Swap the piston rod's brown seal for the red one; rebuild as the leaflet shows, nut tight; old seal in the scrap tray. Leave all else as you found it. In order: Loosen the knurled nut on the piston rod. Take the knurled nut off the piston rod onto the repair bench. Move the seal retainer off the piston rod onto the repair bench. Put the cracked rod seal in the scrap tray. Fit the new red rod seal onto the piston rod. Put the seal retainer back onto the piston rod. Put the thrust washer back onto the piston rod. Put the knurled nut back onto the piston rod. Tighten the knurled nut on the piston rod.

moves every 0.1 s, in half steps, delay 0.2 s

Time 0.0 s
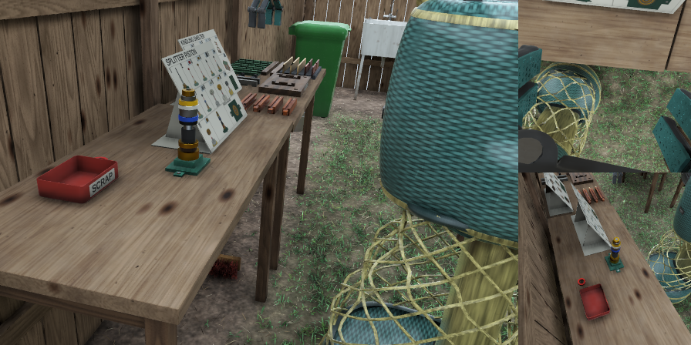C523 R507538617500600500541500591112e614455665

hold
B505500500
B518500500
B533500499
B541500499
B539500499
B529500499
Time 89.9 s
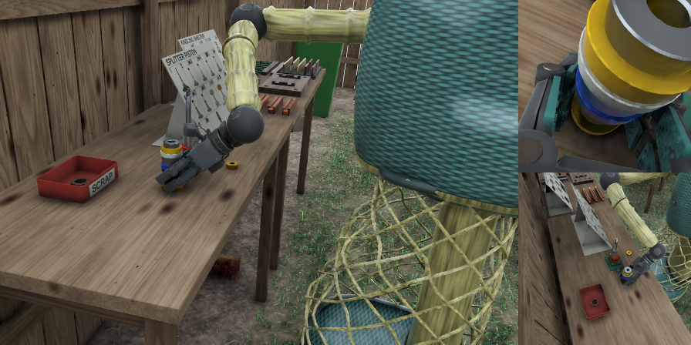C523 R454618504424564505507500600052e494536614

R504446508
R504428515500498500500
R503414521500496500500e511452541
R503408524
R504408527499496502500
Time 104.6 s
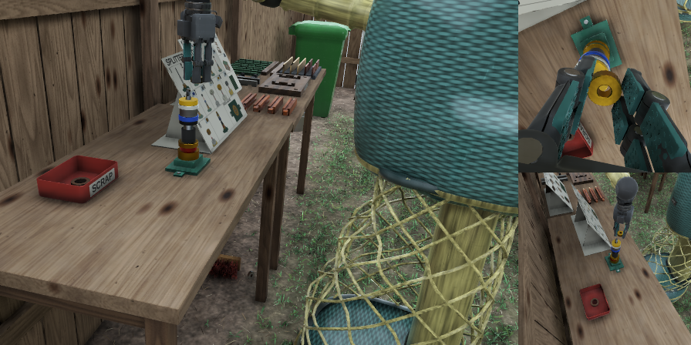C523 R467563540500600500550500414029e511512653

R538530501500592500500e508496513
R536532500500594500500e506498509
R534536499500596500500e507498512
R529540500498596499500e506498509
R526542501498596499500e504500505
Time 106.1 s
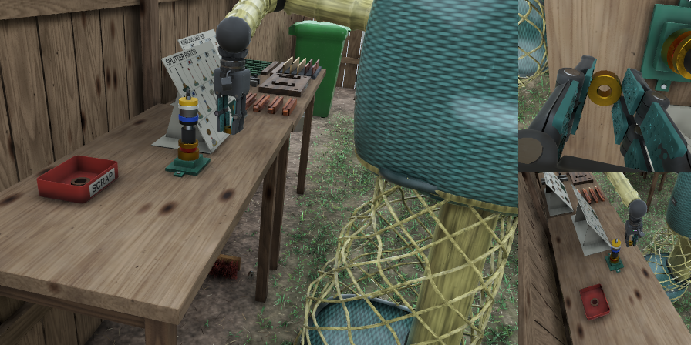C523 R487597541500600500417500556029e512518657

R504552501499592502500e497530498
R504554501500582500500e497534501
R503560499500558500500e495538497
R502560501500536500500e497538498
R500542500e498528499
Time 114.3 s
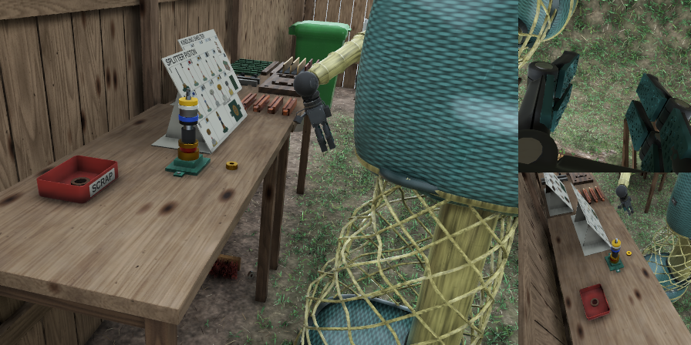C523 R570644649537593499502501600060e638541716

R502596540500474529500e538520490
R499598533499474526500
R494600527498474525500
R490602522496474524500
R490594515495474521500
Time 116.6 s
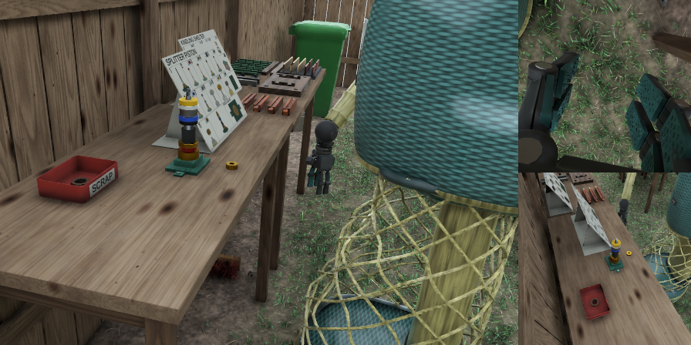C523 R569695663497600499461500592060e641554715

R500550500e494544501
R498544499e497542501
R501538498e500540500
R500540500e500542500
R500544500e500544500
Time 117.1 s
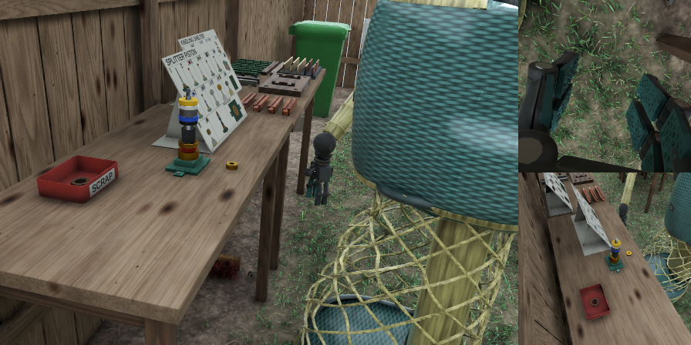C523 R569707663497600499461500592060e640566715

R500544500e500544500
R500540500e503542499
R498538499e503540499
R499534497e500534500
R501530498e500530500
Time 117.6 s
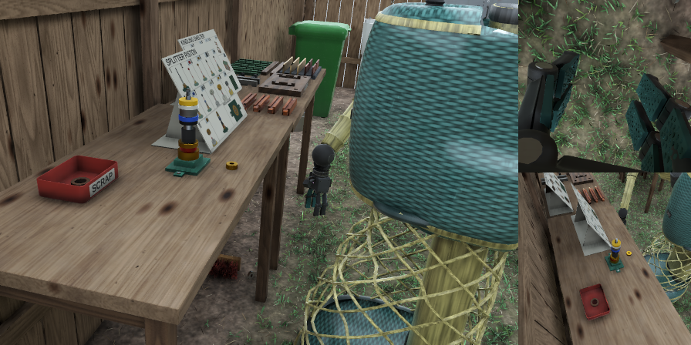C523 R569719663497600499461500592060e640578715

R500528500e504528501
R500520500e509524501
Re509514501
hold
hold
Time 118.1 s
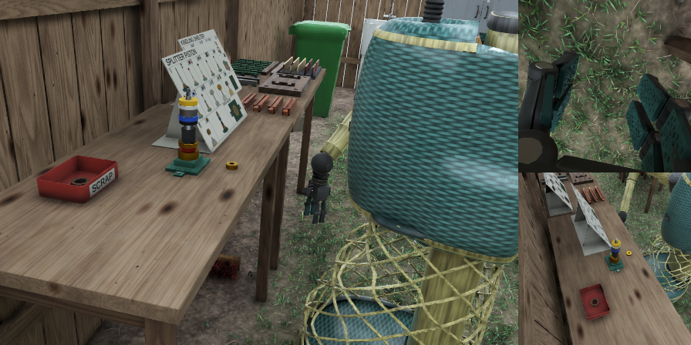C523 R569726663497600499461500592060e641585715

hold
hold
R496510502499504502503
R488524507498508503500
R476546510499516504500
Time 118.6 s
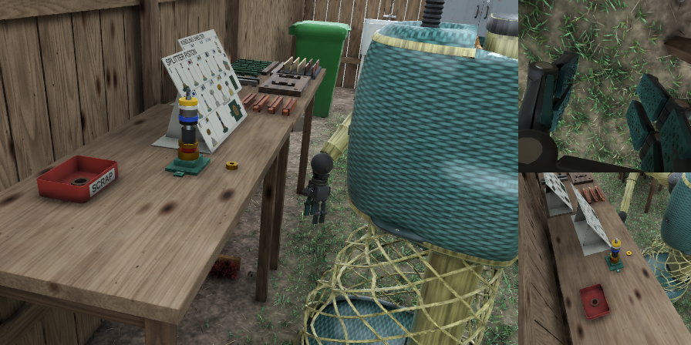C523 R569726663497600499461500592060e641585715

R467566516499526504500
R462580520498530506500
R457588524499534509500
R454590522500536507500e451564486
R454590522501536506500
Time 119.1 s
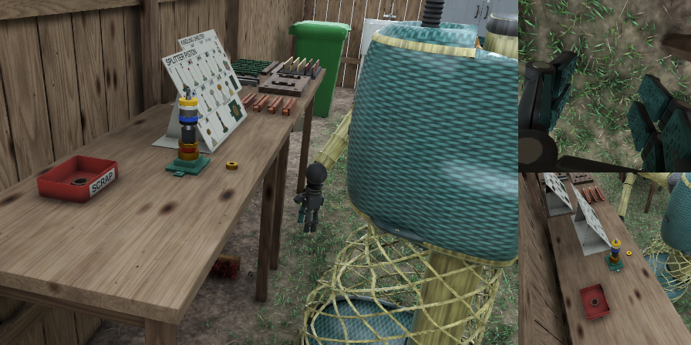C523 R561743668492600498482500598063e628596714

R457590521501536506500
R455590520501536506500
R455588520502536504500
R456586518503536502500
R457588517502536501500e458576462
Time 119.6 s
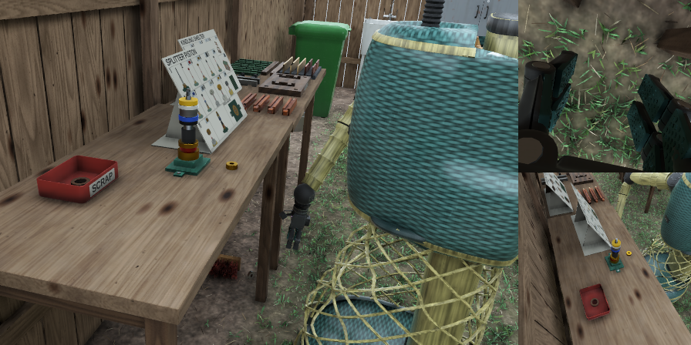C523 R548768673488599501516501599063e614615708

R458586515500536500500e459576457
R455584516499536497500e448572452
R449580514501536496500e438568448
R442576511499534494500e432566444
R440566510496528495500e434560441
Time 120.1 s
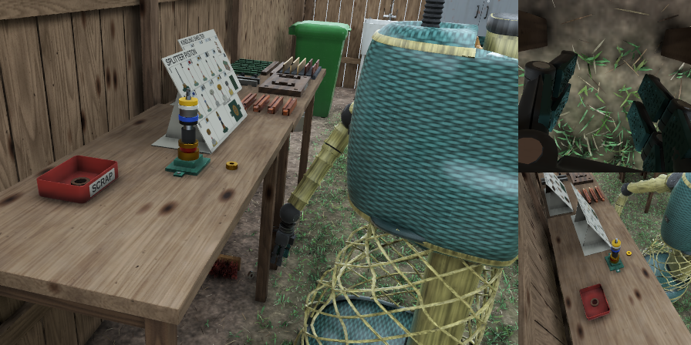C523 R534795678491599505552500586063e599634695

R441548508496522495500e441546445
R447530507497516493500e449536453
R446518504497512493500
R447512503496508495500
R456506501498504496500
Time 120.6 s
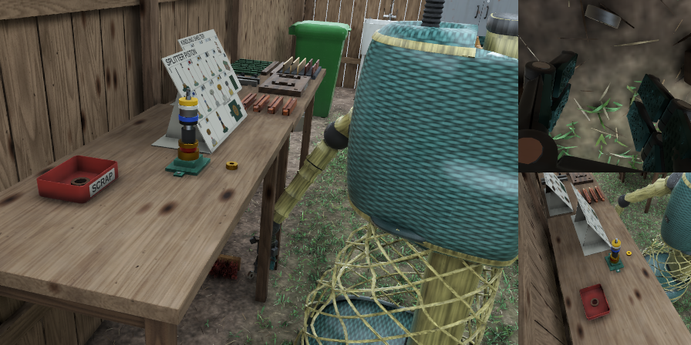C523 R520807680497600502567500574063e583647681

R468500500499502497500
R483498500498500499500
hold
hold
hold
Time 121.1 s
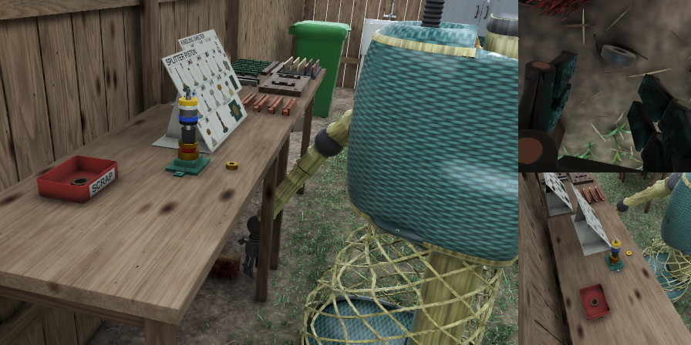C523 R511808680500600500569500572063e577650676

R499506504502500501493
R500514507
R500524510
R501528513
R500532510
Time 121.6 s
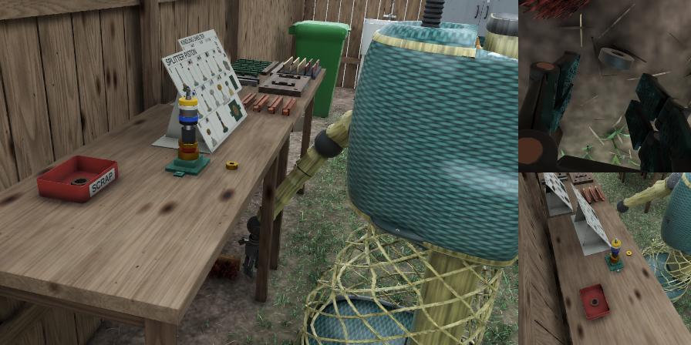C523 R511810681500600500569500572056e576652673

R499532502
R500528500
R499518502
hold
hold
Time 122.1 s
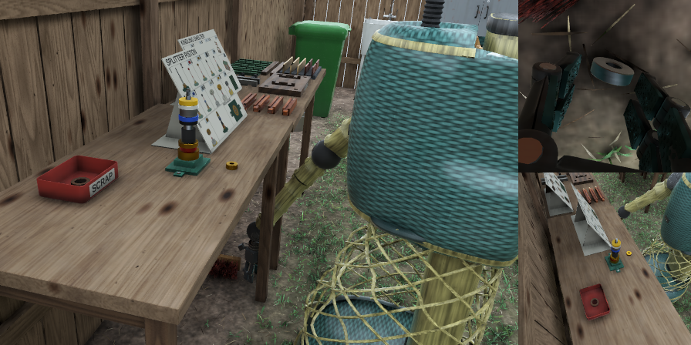C523 R511819683500600500569500572056e573660663

hold
R500500500500500500490
hold
hold
hold
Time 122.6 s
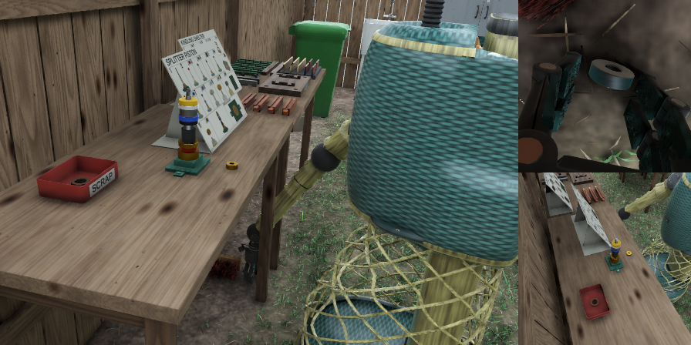C523 R511819683500600500569500572048e573660662

R500498500500500500482
hold
R500500500
R500500500
hold
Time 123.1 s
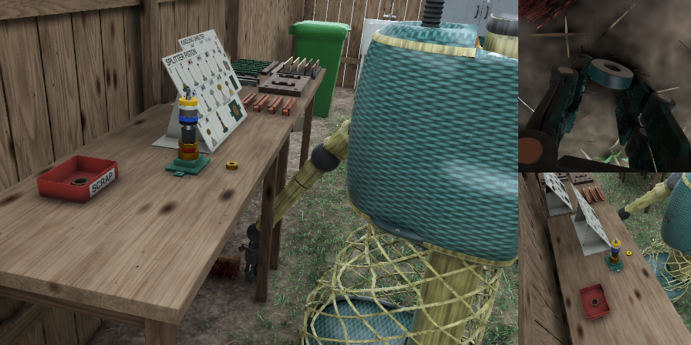C523 R511819683500600500569500572036e573660662

hold
R500498500
R500492500
R500482500e512486525
R500468500e517472543
R500458500e516462552
R500462500e512466542
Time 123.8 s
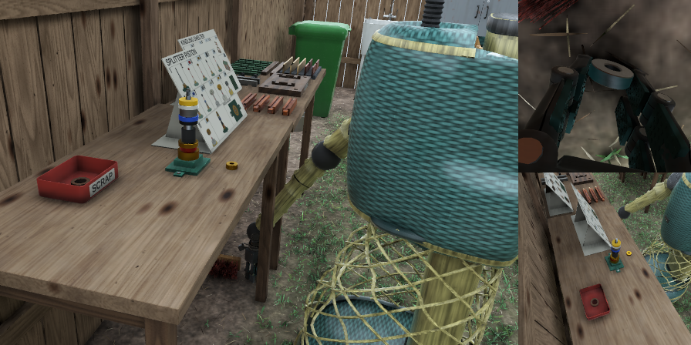C523 R511816683500600501569500572036e575657668

R500474500
R501488498
hold
hold
R511500498502500501500
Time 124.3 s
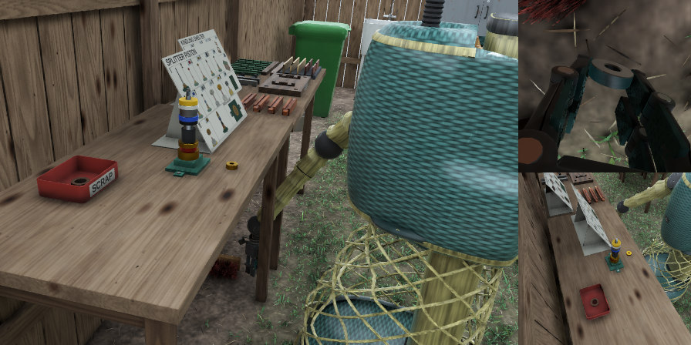C523 R511810683500600500569500572036e577651674

R524500492503500502500
R541498487503500507500
R553494483503498507500e543478539
R560486483503492507500e552474545
R561476481502488508500e553472546
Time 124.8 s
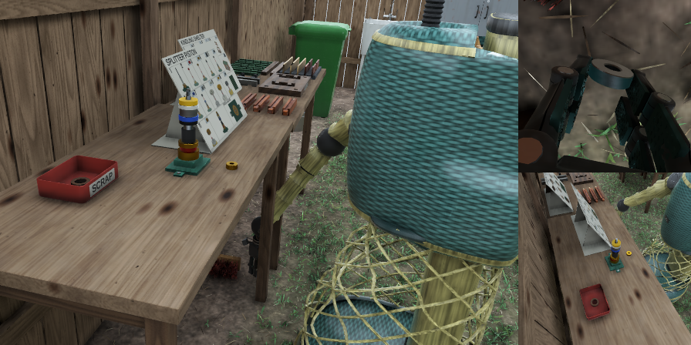C523 R518810681497600502569500572036e583648680

R557466483502484508500e556464545
R555458484502480508500e561462546
R553442486500470510500
R553424486500462510500
R551412486500456510500
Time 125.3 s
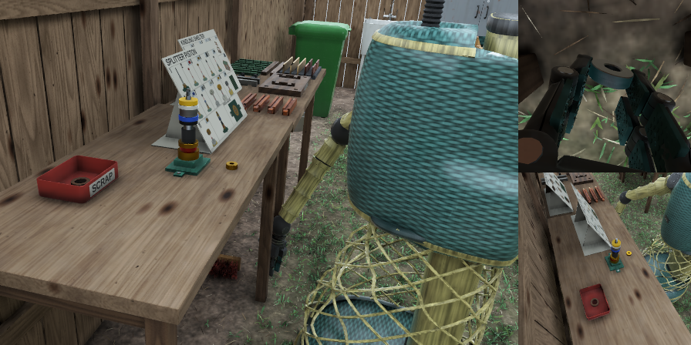C523 R534801676488599504557504582036e600637694

R545408487499452509500
R543406486498450506500
R543406483501450503500
R542406480502450501500
R543406479501450498500
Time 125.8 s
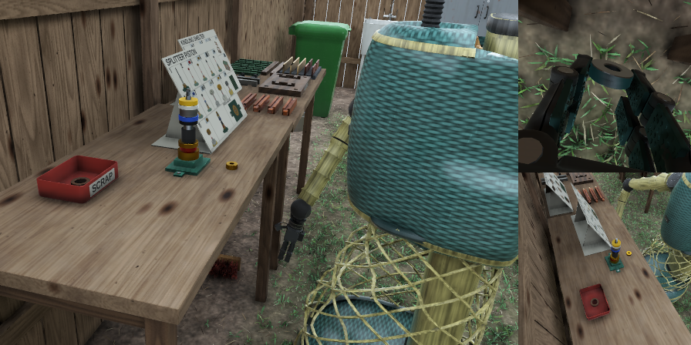C523 R548773671479598497511506599036e615615707

R543406479501450498500e532418527
R542408478504450498500e536422522
R543408476504448498500e534424518
R543408476503448495500e536426515
R543408476504450493500e539434510
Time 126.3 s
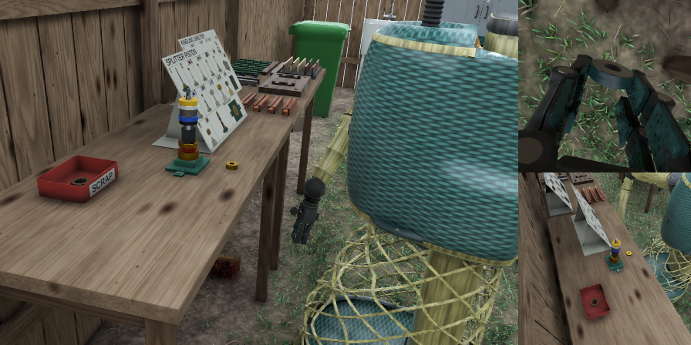C523 R559750666482598491469503595036e626593714

R543410476505452496500e547438505
R540418477505454496500e551444503
R533428479503460495500e544458499
R525448485503472495500e538474497
R516470491502482497500
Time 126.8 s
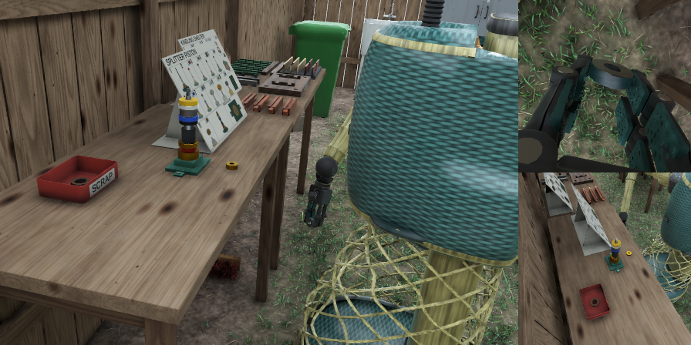C523 R571725659489599489431500572036e640577716

R507486497
hold
hold
hold
hold
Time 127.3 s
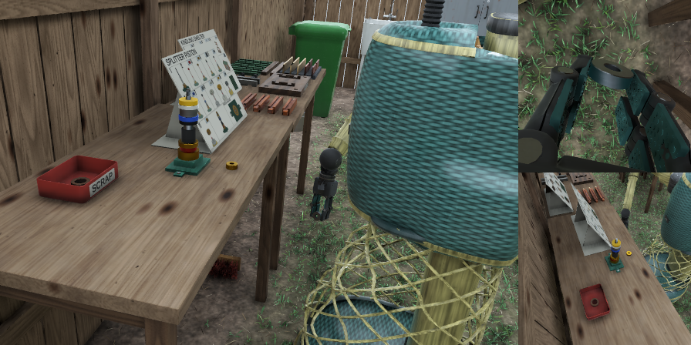C523 R573720658492599490423500564036e643575715

hold
R500492500e500492500
R500478500e500478500
R498462499e497464501
R499452497e506458499
R501448498e511456498
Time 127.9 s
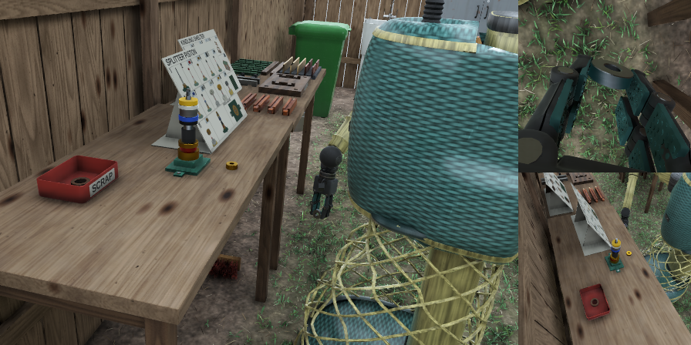C523 R573715658492599490423500564036e644571715

R502450501e506454499
R500458500e500460500
R498470499e498470499
R498466499e498466499
R501458498e500458500
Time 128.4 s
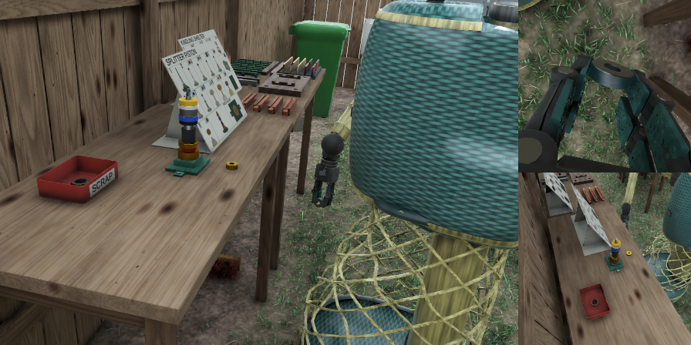C523 R573703658492599490423500564036e645560715

R500454500e500456500
R500462500e500464500
R500472500e498472499
R500472500e491468499
R501476498e487470501
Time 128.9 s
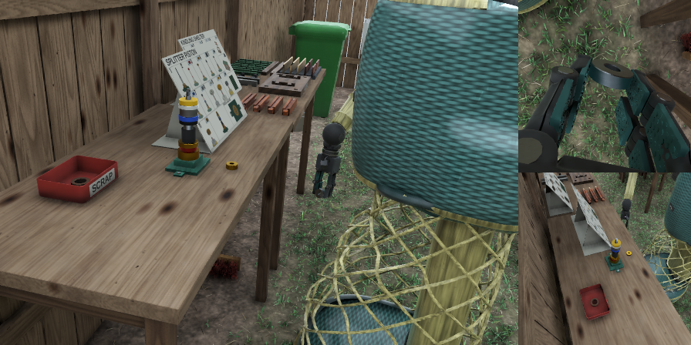C523 R573693658492599490423500564036e645550715

hold
hold
R500498500
hold
hold
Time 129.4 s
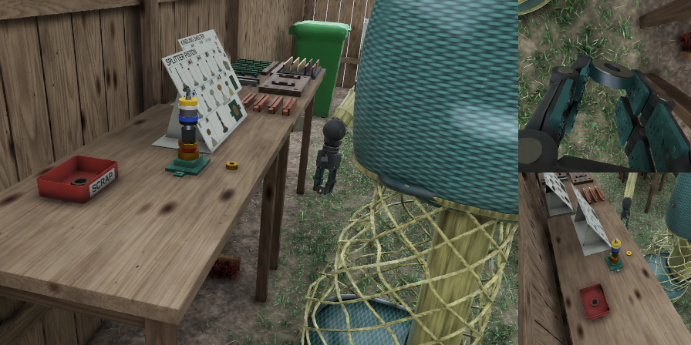C523 R573690658492599490423500564036e643546715

R501486498501504496500
R502472497500508490500
R503448495500514483500
R504426491501520477500
R503410488502524472500
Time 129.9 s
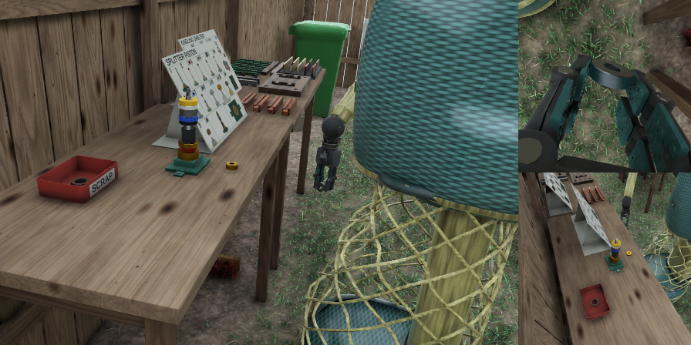C523 R574684657498599490427506568036e645544715

R502400487503524468500
R497396486504524466500
R491394484505522467500e472476505
R487394484507518468500e458476508
R482396483509514470500e444474508
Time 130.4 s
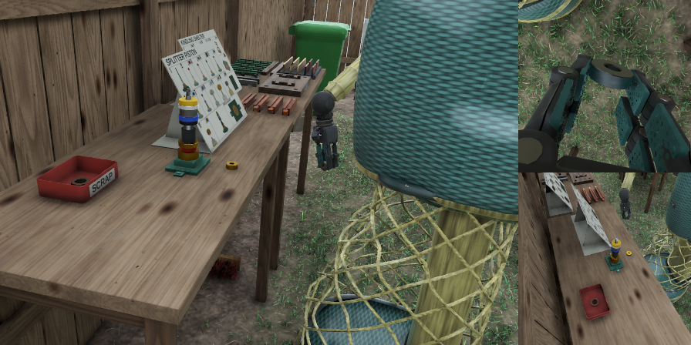C523 R574657654523597491448520583036e646537715

R475398483510508471500
R468400483514502473500
R460402480516494477500
R453406480516488480500e385448499
R444414479518480484500e369444490
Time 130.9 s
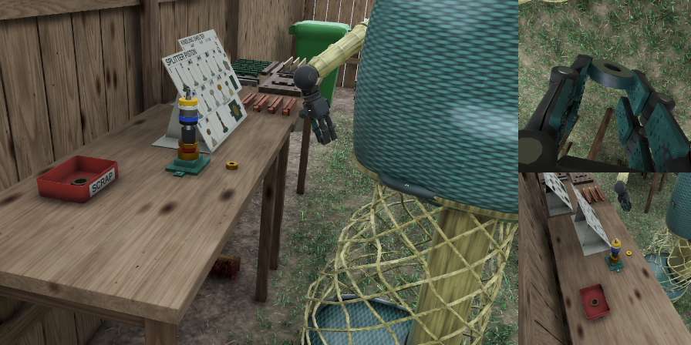C523 R567630650545589500457522588036e626527717

R434420477521470487500e354440480
R426426474521464490500e349438470
R424430470520460492500e352438458
R425436464521456495500e356440448
R426442457518454495500e363444438
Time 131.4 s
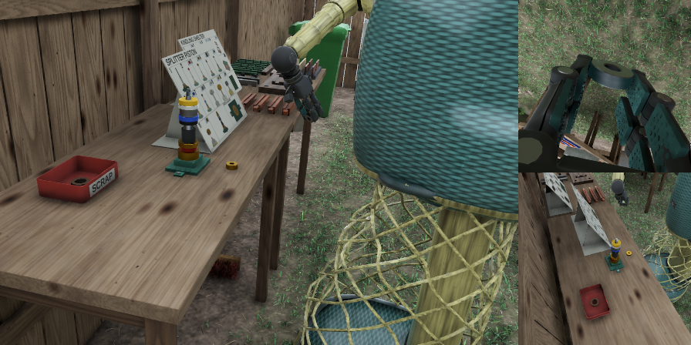C523 R549608643550581530435512575036e588510711

R423448450514452497500e375448434
R423454445513452499500e384454428
R428460439512452501500e394458425
R428466434509450501500e404462425
R432474429506448502500e411462420
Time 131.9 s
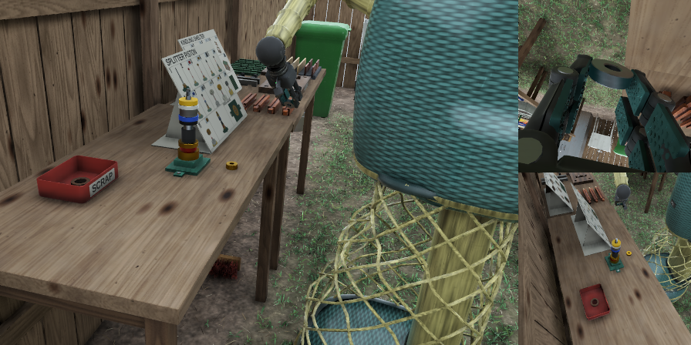C523 R528595629531573560409505540036e554497692

R434478426503450502500e419434402
R436482423503450502500e428412386
R437480418504448505500e441392366
R438476417504450508500e455400368
R439474420506452509500e465436394
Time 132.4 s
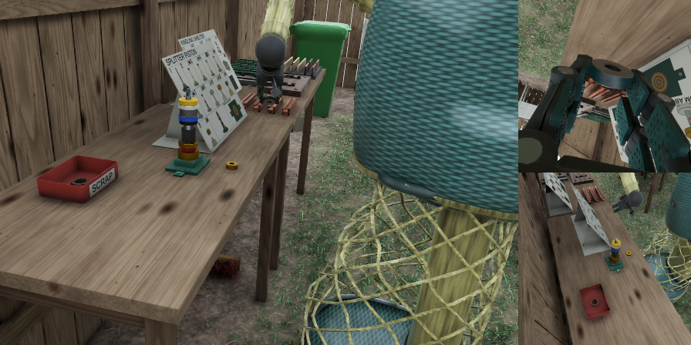C523 R510589609496570571400502493036e532477662

R439470420507452512500e471462418
R440466421507454514500e477470427
R440460421510456517500e481468424
R441458419513458521500e484468421
R443452420515460525500e489466420
